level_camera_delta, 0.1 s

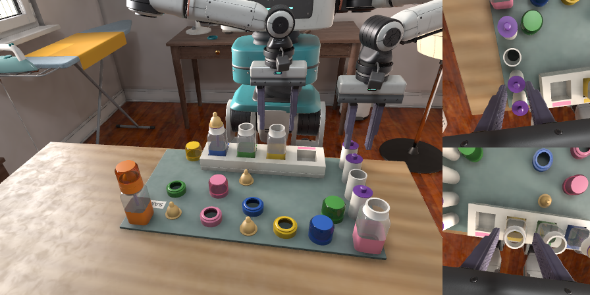R 118 405 699, 1 100 1, -98 0 20, 65. L 304 426 617, 0 100 0, -98 0 20, 37. Base. Camera 558, -4 56 83, 100 7 0

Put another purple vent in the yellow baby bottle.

R484488464501500500500 L500509505500500500493 B500500500
